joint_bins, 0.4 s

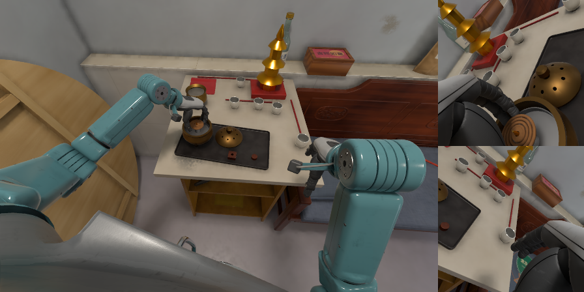R joints 19 -7 -25 132 -16 -115 15, 397 -102 191, 0 0 -100, 100 0 0, 96, tips 15 -12 123, 21 106 124, 4 106 125. L joints 31 37 -23 93 49 -68 -4, 531 276 94, 0 -3 -100, -91 42 -1, 47, tips 15 -15 125, 24 -77 125, 6 -77 125. Torso joints 424. Base. Camera 104 26 588, 57 21 -79, 35 -94 0

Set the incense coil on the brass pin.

128 128 128 128 128 128 128 255 128 128 128 128 128 128 128 128 128 128 128 128 128 128 128 128 121 128 133 129 128 125 129 128 126 128 128 128 128 128
